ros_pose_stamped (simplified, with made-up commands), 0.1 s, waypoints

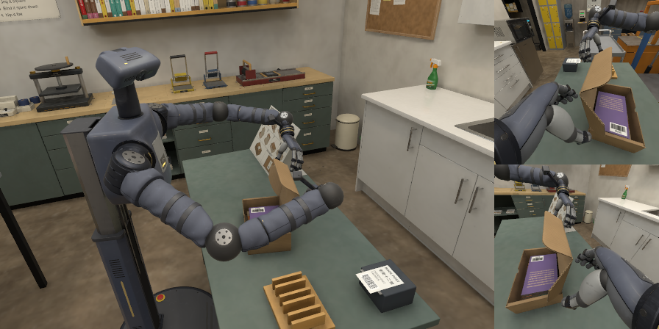R 579 -155 1018, -41 36 -84, 54 84 9, 79, tips 15 1 125, 21 94 125, 4 95 125, -12 95 122, -28 96 107. L 581 143 1015, -43 -37 -82, -55 83 -8, 77, tips 15 -2 125, 21 -94 126, 4 -94 125, -13 -95 122, -28 -96 106. Base. Camera 348 -1027 1664, 6 88 -47, 99 -10 -6
right_pose: {position: {x: 0.5790, y: -0.1554, z: 1.0179}, orientation: {x: -0.257, y: -0.924, z: -0.121, w: 0.257}}
right_gripper: {position: 0.0789}
right_thumb: {thumb_x: 0.0150, thumb_y: 0.0005, thumb_z: 0.1249}
right_index: {index_x: 0.0213, index_y: 0.0937, index_z: 0.1255}
right_middle: {middle_x: 0.0038, middle_y: 0.0952, middle_z: 0.1254}
right_ring: {ring_x: -0.0123, ring_y: 0.0953, ring_z: 0.1217}
right_little: {little_x: -0.0279, little_y: 0.0959, little_z: 0.1067}
left_pose: {position: {x: 0.5810, y: 0.1426, z: 1.0152}, orientation: {x: 0.266, y: -0.917, z: 0.121, w: 0.271}}
left_gripper: {position: 0.0775}
left_thumb: {thumb_x: 0.0151, thumb_y: -0.0015, thumb_z: 0.1250}
left_index: {index_x: 0.0210, index_y: -0.0942, index_z: 0.1257}
left_middle: {middle_x: 0.0040, middle_y: -0.0938, middle_z: 0.1253}
left_ring: {ring_x: -0.0127, ring_y: -0.0954, ring_z: 0.1220}
left_little: {little_x: -0.0278, little_y: -0.0964, little_z: 0.1064}
base: {forward: 0.0000, left: 0.0000, turn_left: 0.000}

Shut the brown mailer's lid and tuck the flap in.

right_pose: {position: {x: 0.5760, y: -0.1378, z: 1.0032}, orientation: {x: -0.265, y: -0.920, z: -0.123, w: 0.262}}
right_thumb: {thumb_x: 0.0150, thumb_y: 0.0007, thumb_z: 0.1247}
right_index: {index_x: 0.0207, index_y: 0.0929, index_z: 0.1255}
right_middle: {middle_x: 0.0039, middle_y: 0.0927, middle_z: 0.1254}
right_ring: {ring_x: -0.0123, ring_y: 0.0931, ring_z: 0.1218}
right_little: {little_x: -0.0280, little_y: 0.0940, little_z: 0.1072}
left_pose: {position: {x: 0.5774, y: 0.1258, z: 1.0012}, orientation: {x: 0.263, y: -0.919, z: 0.122, w: 0.268}}
left_gripper: {position: 0.0796}
left_thumb: {thumb_x: 0.0150, thumb_y: -0.0005, thumb_z: 0.1248}
left_index: {index_x: 0.0211, index_y: -0.0931, index_z: 0.1257}
left_middle: {middle_x: 0.0040, middle_y: -0.0924, middle_z: 0.1252}
left_ring: {ring_x: -0.0127, ring_y: -0.0939, ring_z: 0.1220}
left_little: {little_x: -0.0279, little_y: -0.0945, little_z: 0.1070}
base: {forward: 0.0001, left: 0.0000, turn_left: 0.001}
